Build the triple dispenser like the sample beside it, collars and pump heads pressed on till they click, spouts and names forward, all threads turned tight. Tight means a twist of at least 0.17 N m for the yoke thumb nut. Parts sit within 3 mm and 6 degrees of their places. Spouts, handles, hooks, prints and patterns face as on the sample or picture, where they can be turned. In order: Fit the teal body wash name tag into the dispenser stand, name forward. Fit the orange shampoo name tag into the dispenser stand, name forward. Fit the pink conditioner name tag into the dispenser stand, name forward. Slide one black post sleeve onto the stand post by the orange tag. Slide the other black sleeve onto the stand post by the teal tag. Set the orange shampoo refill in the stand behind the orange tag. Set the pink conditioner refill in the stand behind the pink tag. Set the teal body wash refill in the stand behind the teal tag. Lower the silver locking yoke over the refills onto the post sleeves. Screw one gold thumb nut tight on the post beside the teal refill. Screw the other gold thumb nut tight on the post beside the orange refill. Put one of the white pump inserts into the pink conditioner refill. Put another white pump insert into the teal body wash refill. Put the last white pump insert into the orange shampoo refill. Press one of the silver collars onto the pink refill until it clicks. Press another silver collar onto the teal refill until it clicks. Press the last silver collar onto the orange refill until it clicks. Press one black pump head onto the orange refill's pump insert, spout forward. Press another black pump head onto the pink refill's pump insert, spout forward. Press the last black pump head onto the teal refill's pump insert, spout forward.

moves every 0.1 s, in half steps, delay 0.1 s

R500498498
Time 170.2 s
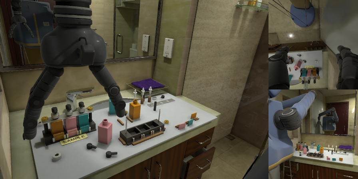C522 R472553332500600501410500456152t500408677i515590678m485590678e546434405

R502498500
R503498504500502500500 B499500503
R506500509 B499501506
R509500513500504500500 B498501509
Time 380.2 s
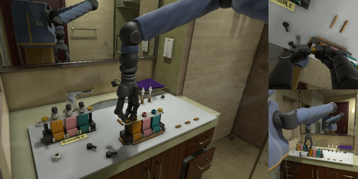C522 R495606425501600501572499569010t500483674i515516677m485516676e590472446

R500500500500592500500t500509497i500492497m500493498
R500500500502592500500t500506498i500495498m500496499
R500500500502592500500t500503499i500497499m500497499e507520507
R500500500500592500500t500504499
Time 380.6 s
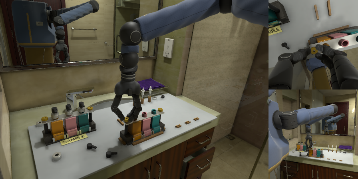C522 R495606425501600501599499510012t500482675i515516677m485518677e591476447

R502500500500592500500
R502502500500592500500e509526506
R502502500500592500500
R502500500500592500500e507520505
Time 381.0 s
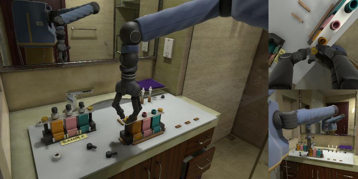C522 R496606426501600500585500447013t500482675i515516677m485518677e592480448

R502500500500590500500t500505499i500495499m500495499
R502500500500592500500t500506498m500494498
R502500500502592500500e505518503
R502500500502590500500t500507498i500493498m500493498
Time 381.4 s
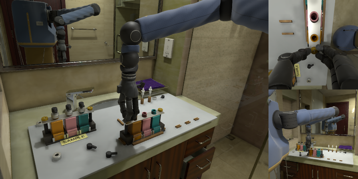C522 R496606426501600501534500406013t500482675i515517678m485518677e594483449

R502500498500578500500m500492498e495490497
R502500498500566500500t500507497i500492497e497480496
R502500498500540500500t500508497m500492497
Ri500492497m500492497
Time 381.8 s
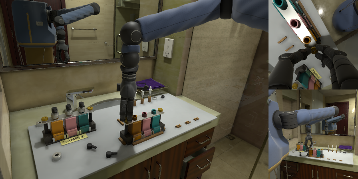C522 R496606426501600501489501401012t500483675i515516677m485517678e593481449

hold
hold
R500498498t500504499i500496499m500496499
R500496498500496500500t500499500i500499500m500499500
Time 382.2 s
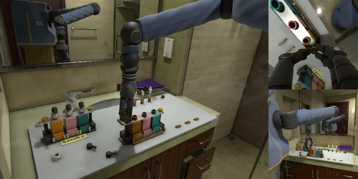C522 R496606426501600500488500401012t500482676i515516677m485517677e594481449

R500492498500474500500t500498500i500502500m500502500
R498486498502450500500t500497500i500503500m500503500
R498482498502428500500t500497500i500503500m500503500e495478495
R497482496500416500500i500503500m500502500e497474495
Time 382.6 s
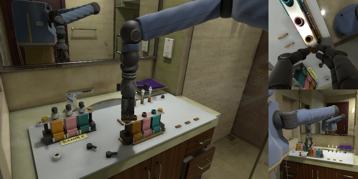C522 R496604426501600501520501402018t500479676i515519678m485520678e593478448

R497488495500410500500t500498500i500503500m500502500e495480495
R499494496500408500500t500498501e493486495
R499498496500408500500t500498501m500502500
R497496496500410500500i500501500m500501500
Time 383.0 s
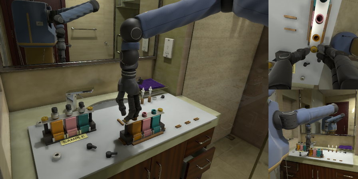C522 R496603426501600501576500435023t500477676i515522678m485522678e592474447

R499498494500410500500t500499500e493482495
R499498494500410500500
R499496494500408500500
R501496496500410500500
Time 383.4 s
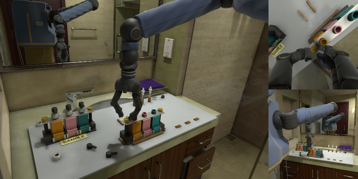C522 R495603425501600500600499495024t500476677i515523678m485523678e590470446

R499496496500410500500e495482495
R501498496500410500500
R501498494500410500500
R501498496500410500500e507514505
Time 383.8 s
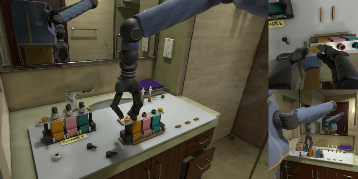C522 R496603425501600501582499558025t500476677i515523678m485523678e588466444

R501496496500410500500
R504498497500410500500
R501496496500408500500
R501498496500410500500
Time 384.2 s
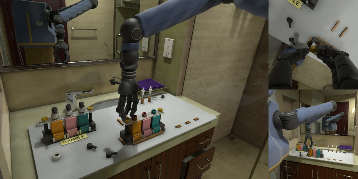C522 R496603425501600501530499596025t500476677i515523678m485523678e589466444

R501496496500420500500
R502496498500436500500
R502498498500462500500
R502498498500486500500
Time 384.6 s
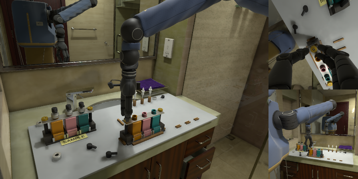C522 R496603425501600501483500599025t500476677i515523678m485523678e588464444

R499496496
R499496496
hold
hold
